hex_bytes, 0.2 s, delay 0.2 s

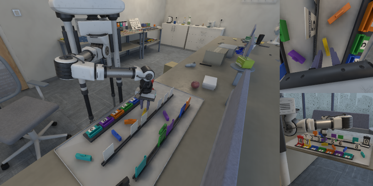R 40 505 588, 0 100 0, -96 0 29, 26. Base. Camera 567, 1 56 83, 100 -2 0

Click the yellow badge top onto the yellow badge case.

8057FF8C5800800800C47800800800
